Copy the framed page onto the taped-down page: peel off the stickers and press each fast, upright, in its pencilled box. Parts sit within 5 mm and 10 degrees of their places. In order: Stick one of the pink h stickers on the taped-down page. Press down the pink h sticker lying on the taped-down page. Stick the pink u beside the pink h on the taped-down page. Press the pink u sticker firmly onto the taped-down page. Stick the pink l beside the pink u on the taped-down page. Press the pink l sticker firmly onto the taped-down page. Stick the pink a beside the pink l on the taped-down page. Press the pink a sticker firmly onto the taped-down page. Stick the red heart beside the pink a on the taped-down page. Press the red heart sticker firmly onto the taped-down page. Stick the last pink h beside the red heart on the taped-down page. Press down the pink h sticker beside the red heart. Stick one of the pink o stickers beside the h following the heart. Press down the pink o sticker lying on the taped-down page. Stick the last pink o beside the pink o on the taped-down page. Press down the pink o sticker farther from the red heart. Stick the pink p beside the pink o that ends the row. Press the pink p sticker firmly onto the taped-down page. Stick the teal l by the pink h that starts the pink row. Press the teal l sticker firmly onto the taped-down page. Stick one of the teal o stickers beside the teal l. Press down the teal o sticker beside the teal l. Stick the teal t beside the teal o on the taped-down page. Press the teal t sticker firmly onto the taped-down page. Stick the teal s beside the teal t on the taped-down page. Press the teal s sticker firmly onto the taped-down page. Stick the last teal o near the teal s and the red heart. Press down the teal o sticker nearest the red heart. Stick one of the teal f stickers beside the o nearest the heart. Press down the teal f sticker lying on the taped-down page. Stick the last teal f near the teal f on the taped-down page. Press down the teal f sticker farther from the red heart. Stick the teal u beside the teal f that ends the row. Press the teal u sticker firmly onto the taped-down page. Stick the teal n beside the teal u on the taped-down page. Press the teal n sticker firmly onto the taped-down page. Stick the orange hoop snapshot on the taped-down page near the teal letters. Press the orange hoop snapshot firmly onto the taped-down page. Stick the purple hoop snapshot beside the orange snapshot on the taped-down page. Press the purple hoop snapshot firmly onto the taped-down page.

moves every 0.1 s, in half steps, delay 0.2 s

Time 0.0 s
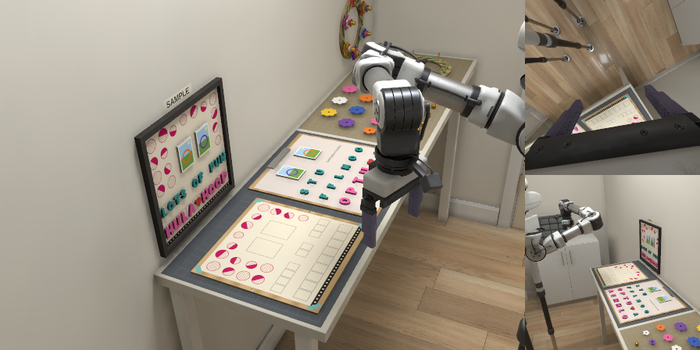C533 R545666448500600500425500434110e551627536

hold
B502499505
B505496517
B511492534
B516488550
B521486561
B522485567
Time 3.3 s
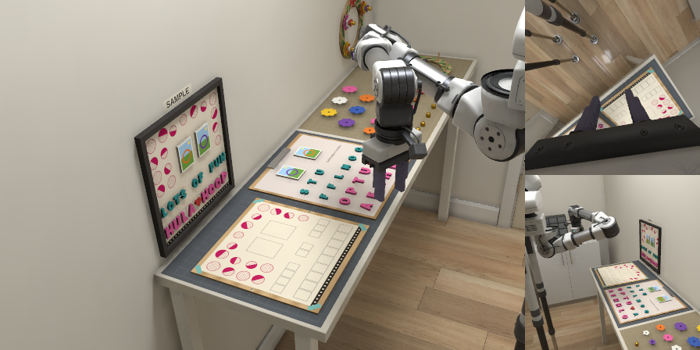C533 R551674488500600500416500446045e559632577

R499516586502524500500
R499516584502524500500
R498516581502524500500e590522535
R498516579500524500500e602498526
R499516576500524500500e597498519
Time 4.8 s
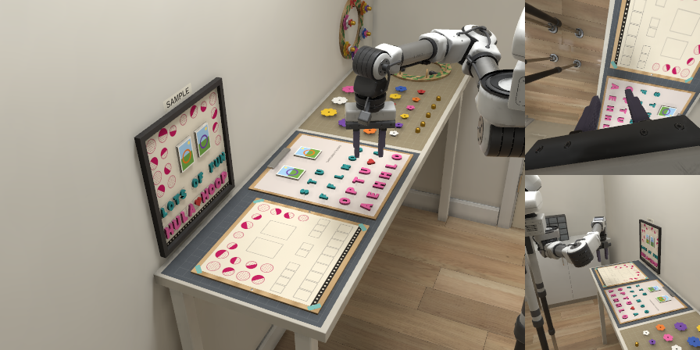C533 R549688546500600499400500508045e622645598

R500518551500524500500
R499520549500524500500
R499520548500524500500
R498520546500524500500
R500518543502522500500
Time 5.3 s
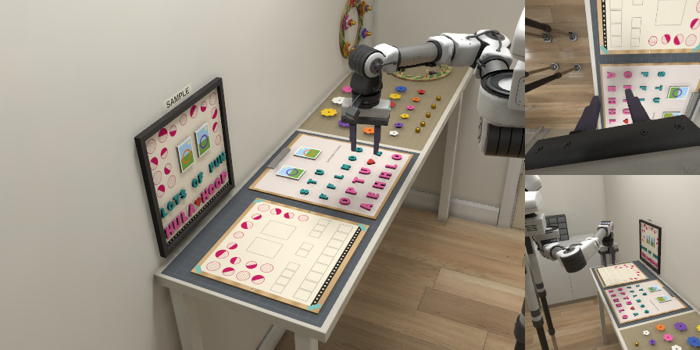C533 R549693560500600500404500529045e630648597

R499516533502518500500
R499510521500512502500
hold
R501502504500502500500
hold
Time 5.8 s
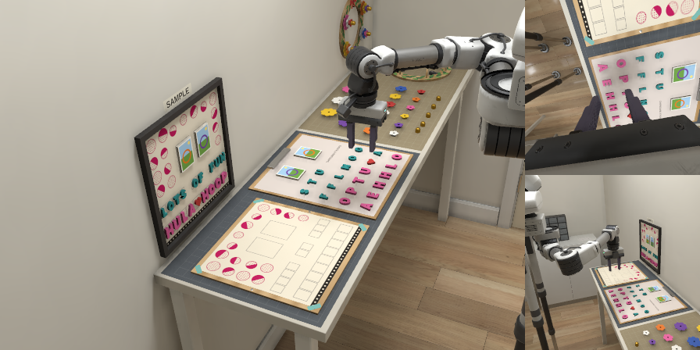C533 R548697570500600500411500545045e634650596

R500500500
R502502501
R512510509
R526524523
R536540533
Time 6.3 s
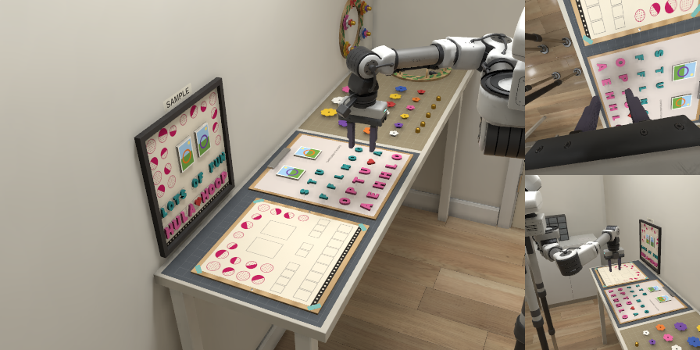C533 R549697570500600500411500546045e635650596

R542554540
R542566538
R537574535
R531580528502500500500
R523580521e529542485
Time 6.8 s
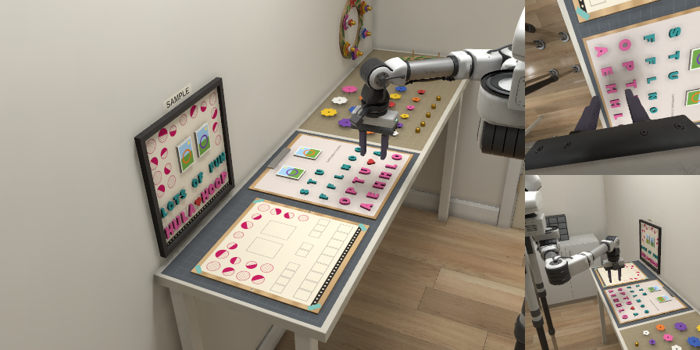C533 R558710579500600499411500546045e647656592

R515566513e516538488
R508546508
R505524503
hold
hold
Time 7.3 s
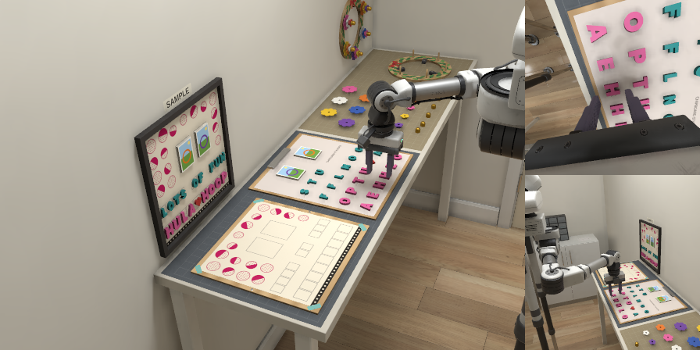C533 R563727583500600500411500546045e653666589

hold
R499516502
R499534502
R498540500
R498532500
R500522500
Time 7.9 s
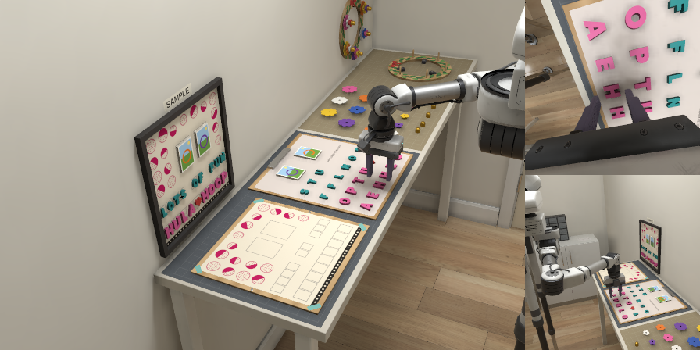C533 R563731583500600500411500546045e653667588

R500512502500502500500
hold
hold
R500500498500500500480
hold
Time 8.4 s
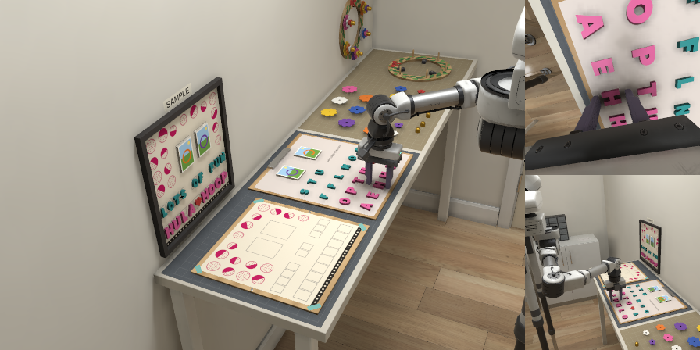C533 R562736584500600500412500547045e653670588

hold
hold
hold
hold
R499498502
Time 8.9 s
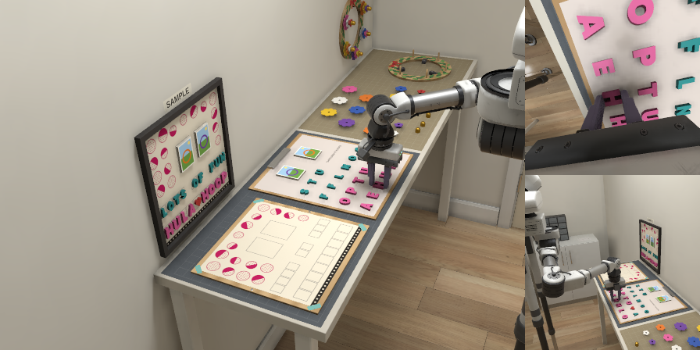C533 R563736583500600500412500547030e653670588

R500490500
R500478498500500500493
R493470489500500500504
R486466475
R473472453
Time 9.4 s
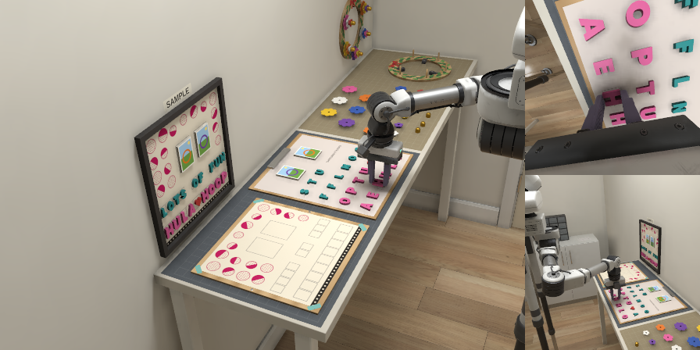C533 R562733583500600500412500547030e653669588

R460478433e450504522
R450488417e428514525
R446496408e416518526
R443500404e405514524
R445500404e395514518
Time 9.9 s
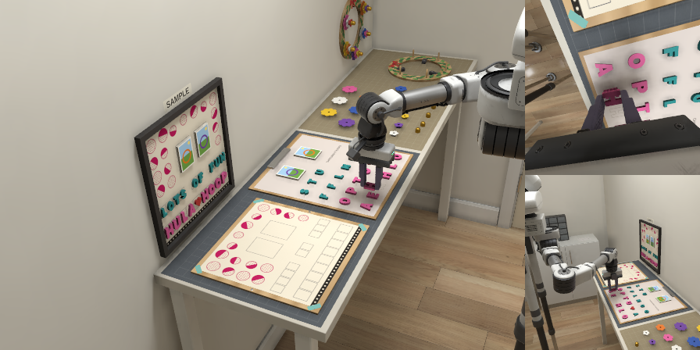C533 R553727568500600500412500547030e642668593

R444500402e388518512
R442502402e382518505
R443502404e380516497
R445500406e380516487
R445500404
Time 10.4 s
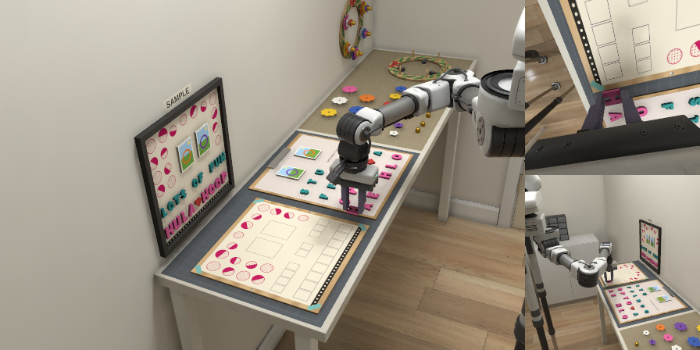C533 R539727543501600500412500547030e614672597

R445500404
R443500404
R445500404e386512452
R445500404e393512447
R445500404e398508440
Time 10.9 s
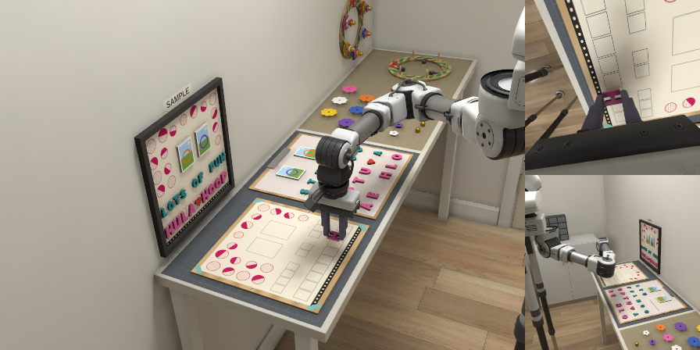C533 R525727518501600500412501547030e582675591

R443500404e403504434
R445502406e410502429
R449504411500500502500e423502432
R452504419
R465506438
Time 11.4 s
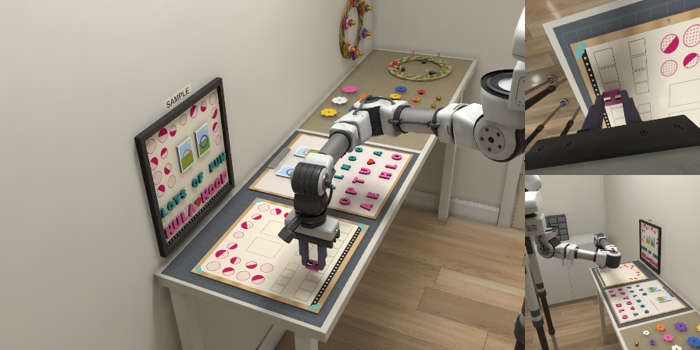C533 R511728493501600500412501547030e555676574

R476506458
R487504480
hold
hold
hold
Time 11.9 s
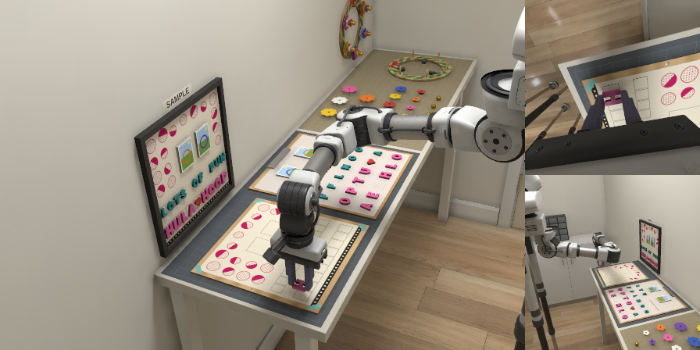C533 R504729481500600500412500547030e544676562

R502516501
R503530503500498500500
R503532503
R501524504
R500516502
R500510500
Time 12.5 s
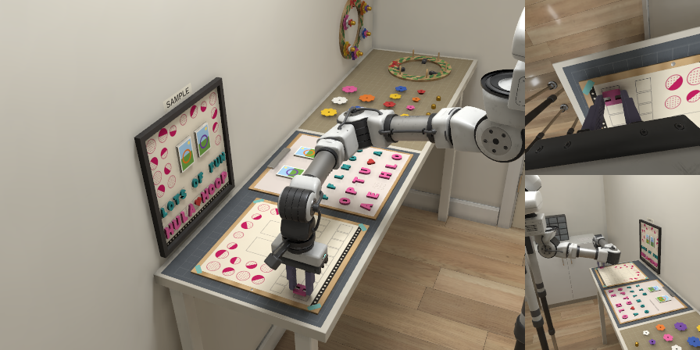C533 R504733482500600500411500546030e545678562

R500506500
hold
R500506500
hold
R500508500
R500508500500500500510
R500510500500500500508
hold
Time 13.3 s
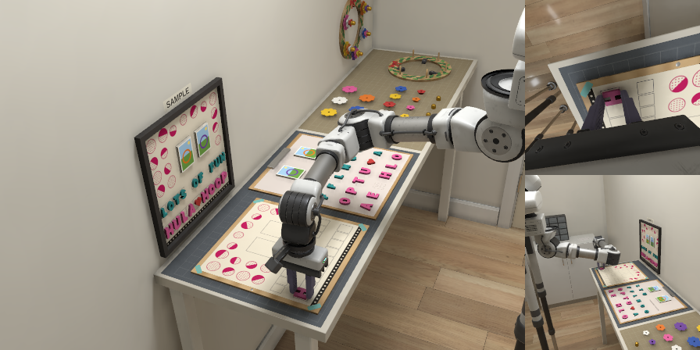C533 R504735482500600500411500546030e545679562

hold
R500500500
R500492500
R500484500
R500486500
hold
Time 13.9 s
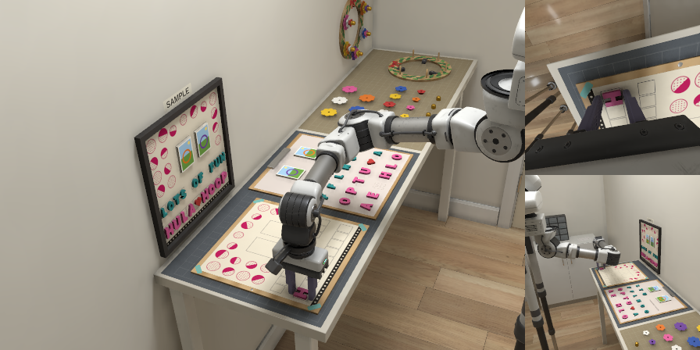C533 R504736482500600500411500546038e545679562

hold
R498502500500500500474
hold
R500500500
hold
hold
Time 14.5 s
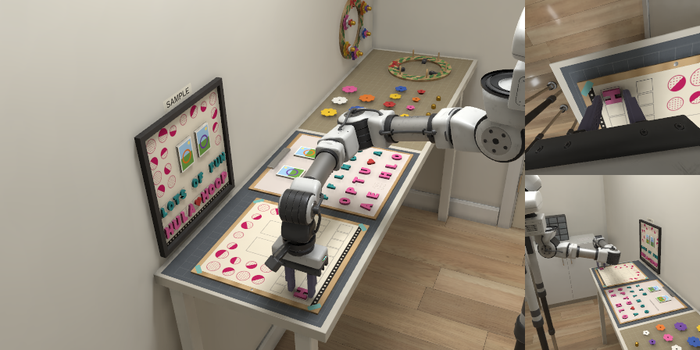C533 R504734482500600500411500546038e545678562

hold
hold
R500502500
R500504500
hold
R500502500
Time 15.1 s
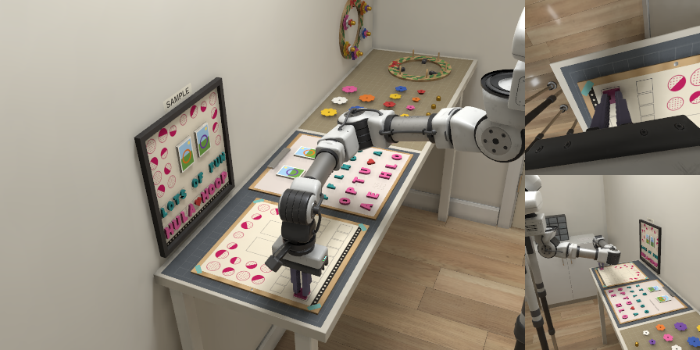C533 R504734482500600500411500546012e545678562

R500502500
R500504500
hold
R500506500
hold
R500508500
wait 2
R500498500
R500486502500500500532e503500505
R505472513
R513466528
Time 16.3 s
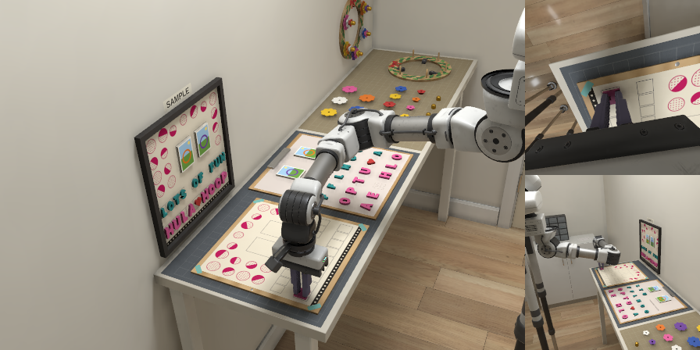C533 R504735482500600500411500546012e545679562

R522470550
R531478571
R537488590
R543496599e587502572
R544500603e596504570
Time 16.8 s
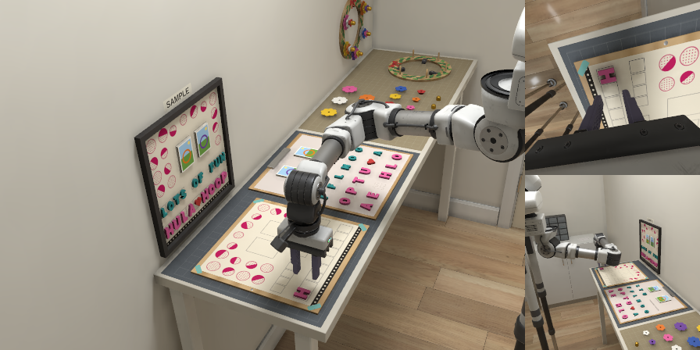C533 R508728492500600500411500546043e552676571

R544502603e598500561
R544500603
R544500603
R544500603
R544502603e611492534
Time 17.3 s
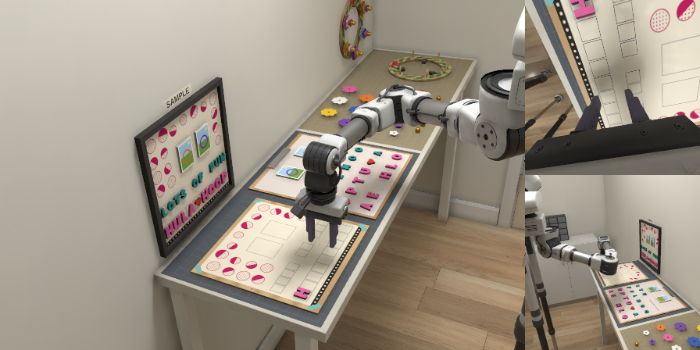C533 R519727518499600500411500546044e576675588

R544500603e611494526
R544500603e609492518
R545500605e603484511
R545500605e602486505
R544500603e594488499
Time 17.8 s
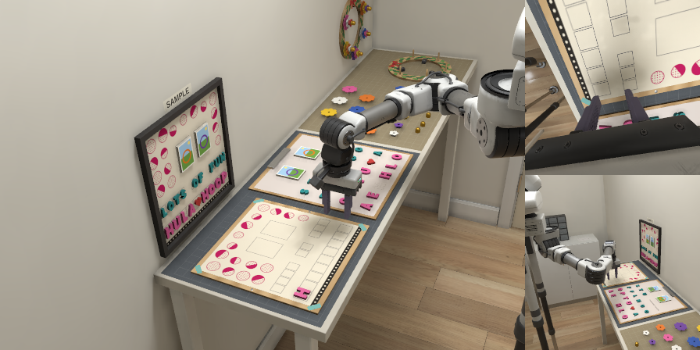C533 R531727544499600500411500546044e605673596

R544500603e589488494
R544500603e582484491
R544500603e571490488
R544500603
R544502601
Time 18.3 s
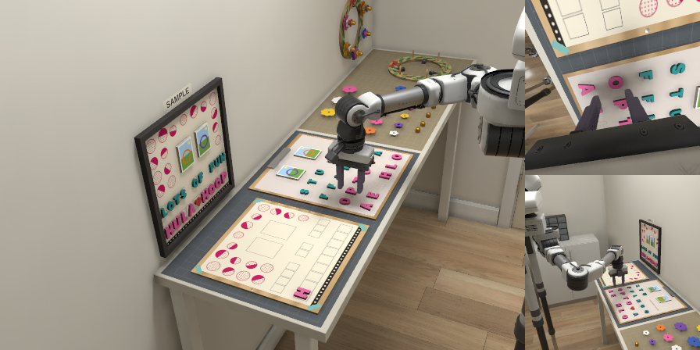C533 R542727571499600500411500546044e630670596

R541504597
R537506588
R528506567
R519506545
R509504522
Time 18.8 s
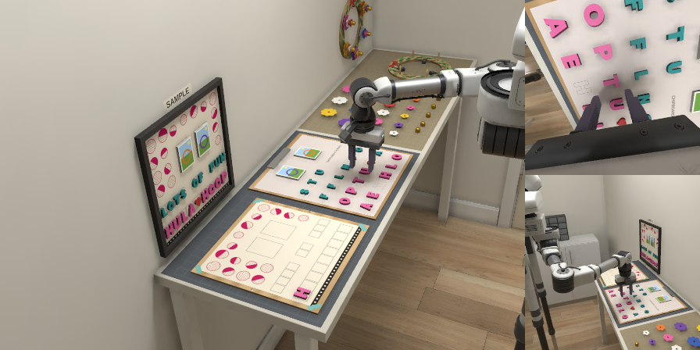C533 R553728596499600500411500546044e644667592

hold
hold
hold
R501516498
R501530498500500498500e500518498
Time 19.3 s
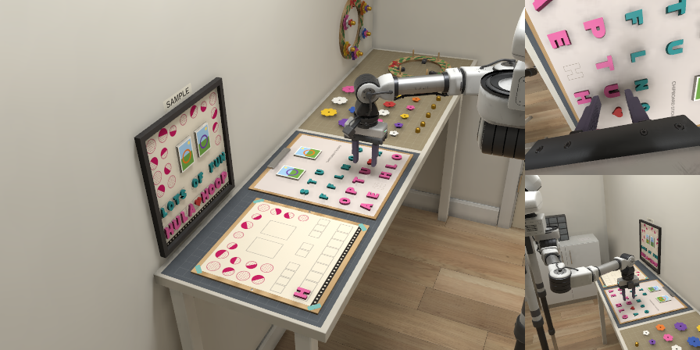C533 R555729603499600500411499546044e646666592

R502532500e497524497
R500524500e498516499
R500516500
R500510500
R500504500
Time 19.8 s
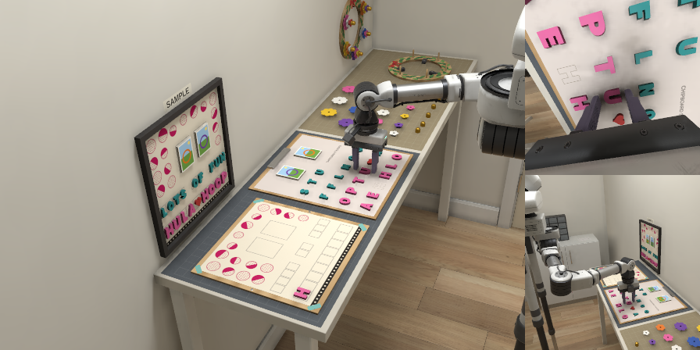C533 R556735602500600500411500546044e645670591

R500502500
hold
R500500500500500500480
hold
hold
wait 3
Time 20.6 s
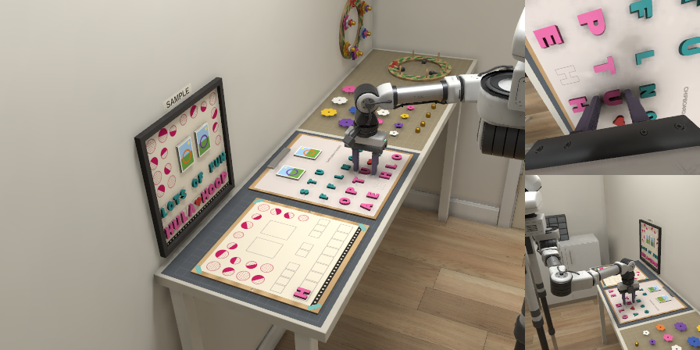C533 R556736602500600500411500546044e645671591

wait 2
R498498500500500500493
R498490500500500500504
R500478498
R495470487
R489466472
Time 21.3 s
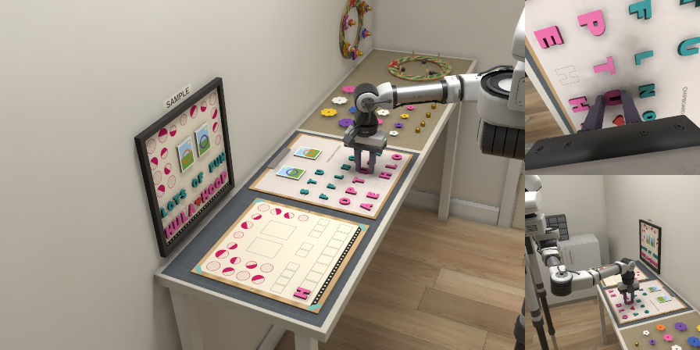C533 R555735602500600500411500546030e645670592

R478470448
R468478425
R458490407e456510512
R456496397
R455500393
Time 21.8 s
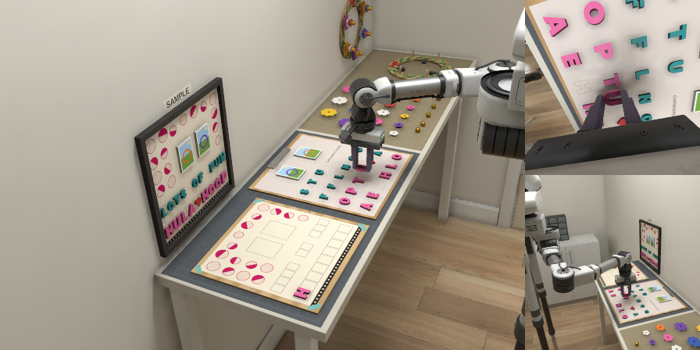C533 R551728592500600500411500546030e642667593

R455500393
R455500393
R455500393e414516508
R455500393e408520503
R453500394e401518498
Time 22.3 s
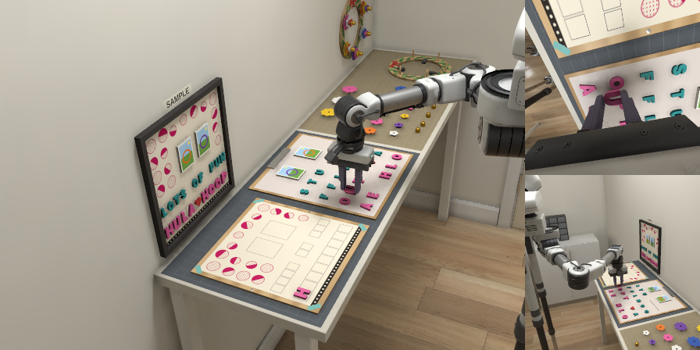C533 R540727565501600500411501546030e624669597

R453500394e396512493
R455502393e392516484
R455500393500500502500
R455500393
R455500393
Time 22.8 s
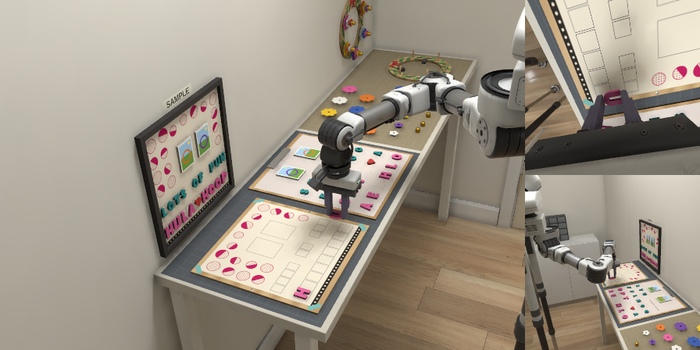C533 R528727538501600500411501546030e598673595

R455500393
R455500393e394512442
R455500395e401514437
R457504401
R461506411
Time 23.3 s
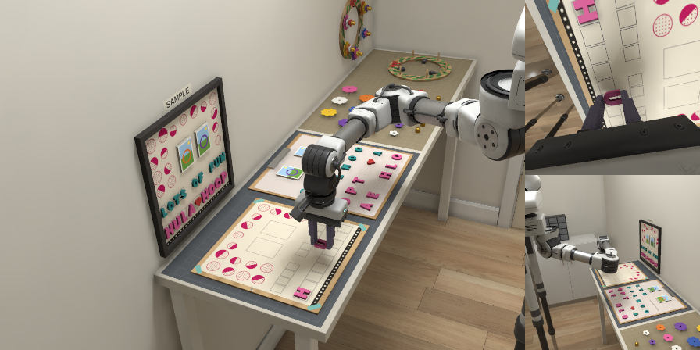C533 R517727510501600501411500546030e568675584

R472506431
R481506453
R490504476
hold
hold
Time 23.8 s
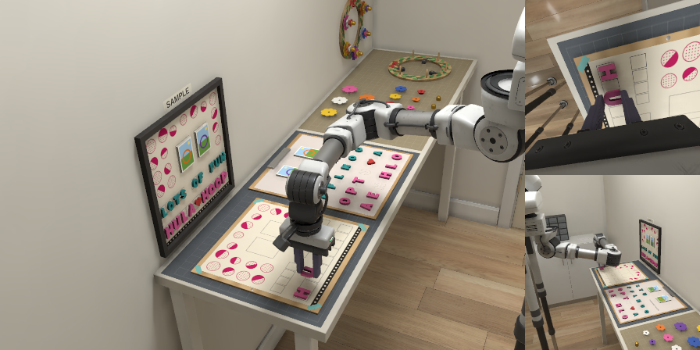C533 R508729490500600501411500546030e550676569

R500500502
hold
hold
R500514500
R500528500
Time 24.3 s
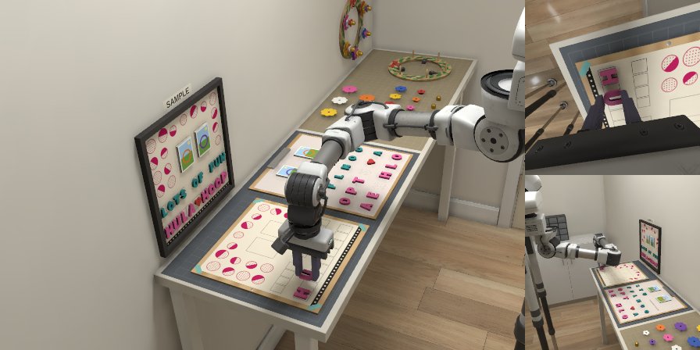C533 R508729489500600500411500546030e550677569

R500532500
R500524498
R500516498
R500510500
R500506502
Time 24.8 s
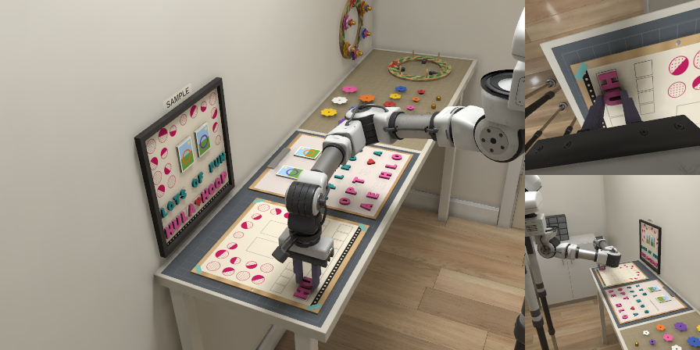C533 R508735488500600500411500546030e550679568

R500504502
R500504500
R500504500500500500510
R500504500500500500509
hold
hold
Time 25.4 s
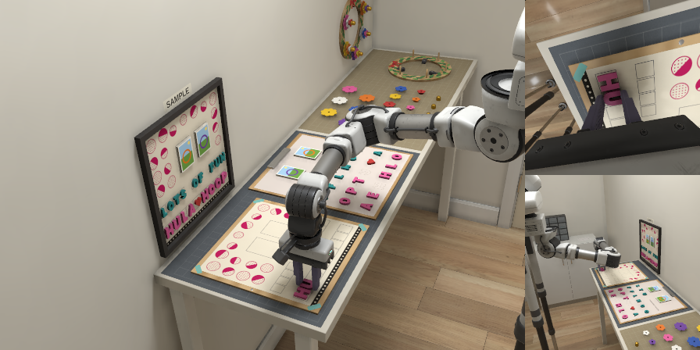C533 R508736489500600500411500546030e550680568

R500500500
R500492500
R500484500
hold
hold
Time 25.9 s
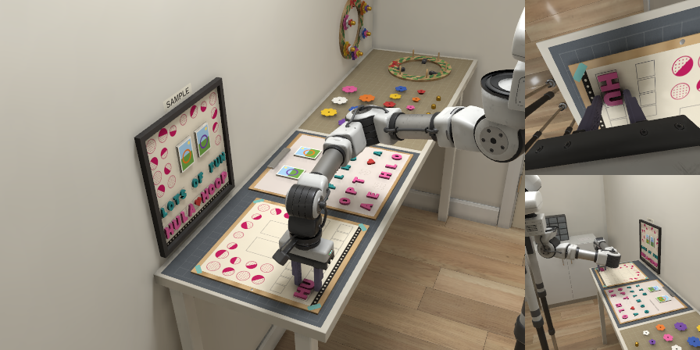C533 R508736488500600500411500546039e550679568

R500502500
R500502500500500500474
hold
hold
hold
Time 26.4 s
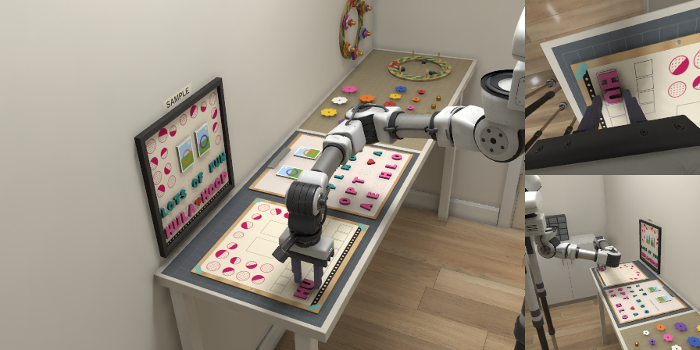C533 R508734488500600500411500546039e550679568

hold
hold
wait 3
R500502500
R500504500
R500504500
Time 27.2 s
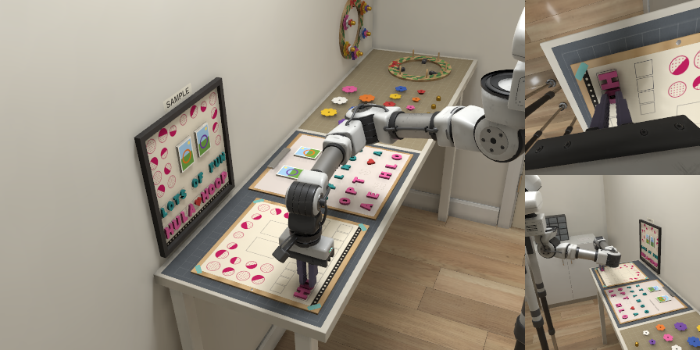C533 R508734488500600500411500546013e550679568

R500504500
hold
R500506500
Re504512499
hold
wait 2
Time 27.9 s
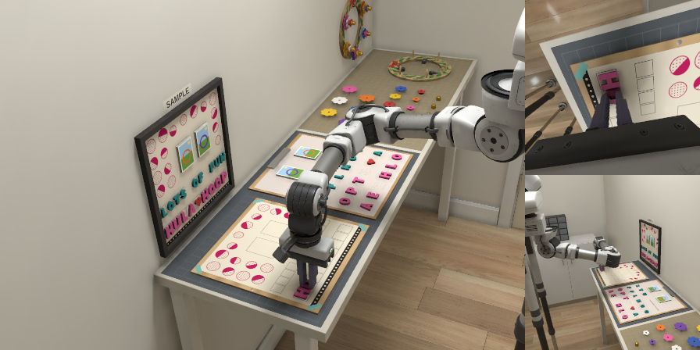C533 R508735488500600500411500546013e550680568

R500496500
R500486502500500500532
R507474511
R515466527
R528470551
R541478571
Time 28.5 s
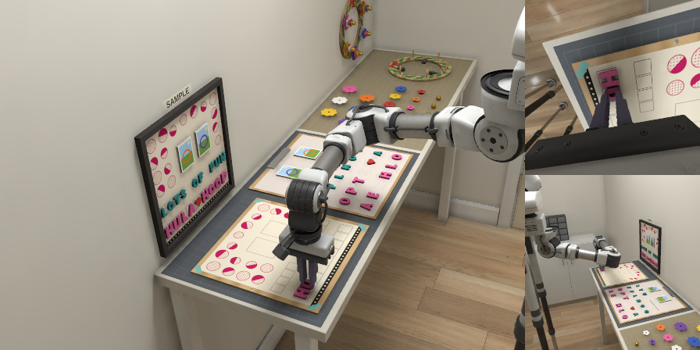C533 R508732489500600500411500546013e551679569

R551488587
R555496596e600498569
R556500602e611500564
R556500602e618496559
R558500601e622490550
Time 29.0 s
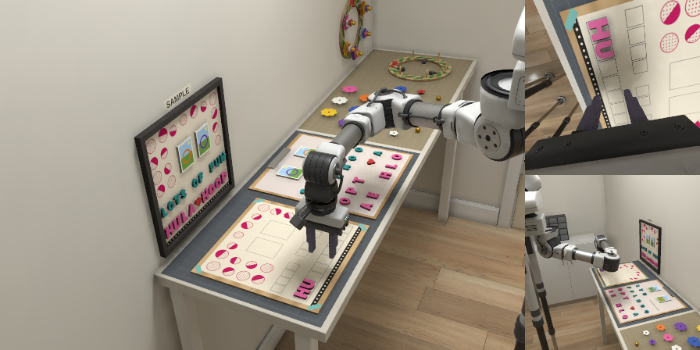C533 R519727508500600500411500546045e568676584

R558500601e624490539
R558500601
R558500601
R558500601
R556500602e623486500
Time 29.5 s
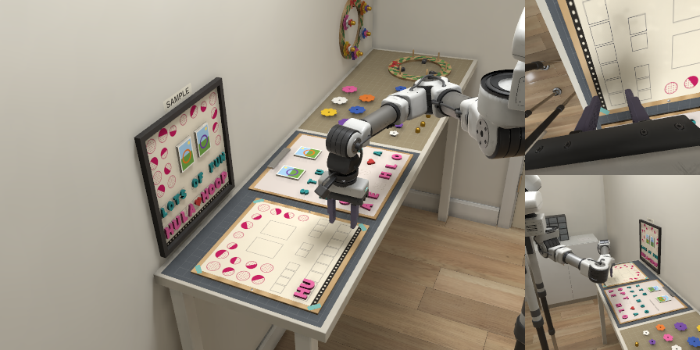C533 R534727534500600500411500546045e601674596

R556500602e619490491
R556500602e611486484
R558500601e602484478
R558500601
R558500601
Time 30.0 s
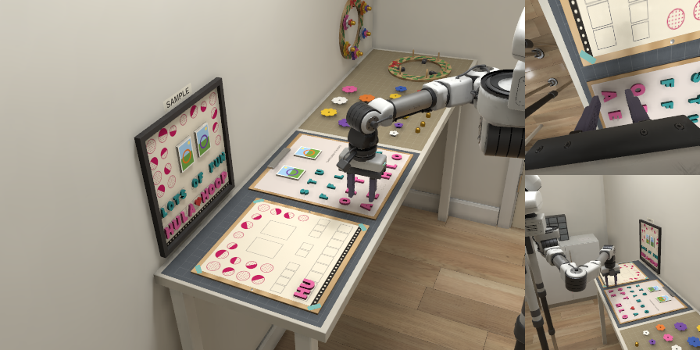C533 R548727561500600500411500546045e633670595

R558500601
R558500601e563488471
R556500600e553492473
R555504594e542496476
R549506587
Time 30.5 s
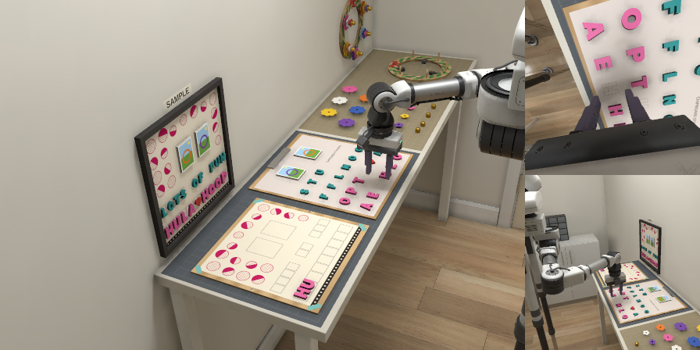C533 R563727587500600500411500546045e654666588

R538508567
R527508545
R513504522
hold
hold
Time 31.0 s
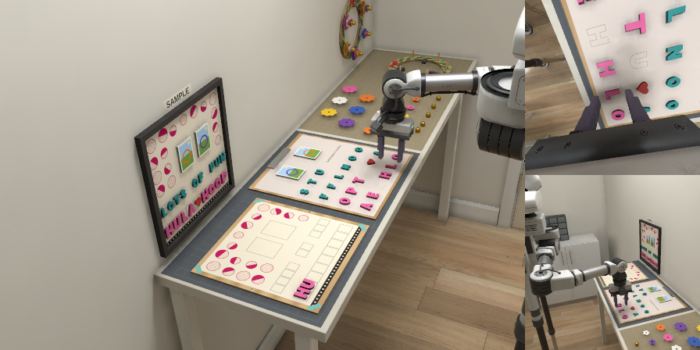C533 R574729607499600500411500546045e662665584

hold
R500516500
R500528500500502498500
R500532498
R500526498
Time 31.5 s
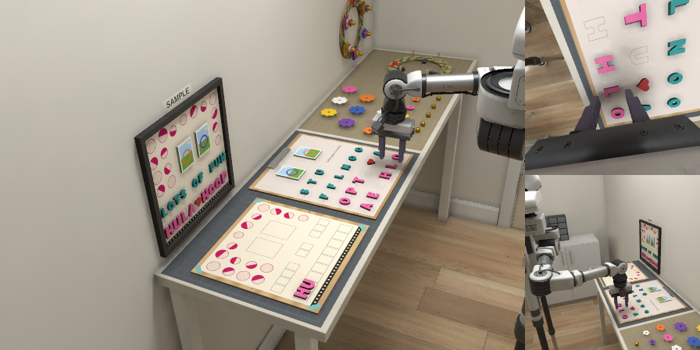C533 R575731607500600500411500546045e662665583

R500518500
R500510500
hold
hold
R500500500500500500480
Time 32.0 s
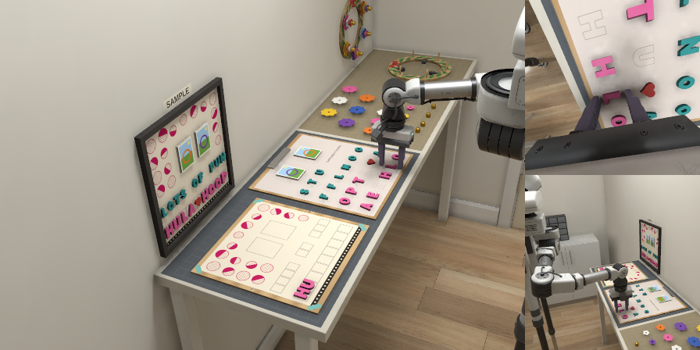C533 R575736607500600500412500547045e662668583

hold
hold
hold
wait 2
R498498500
R500488500500500500493
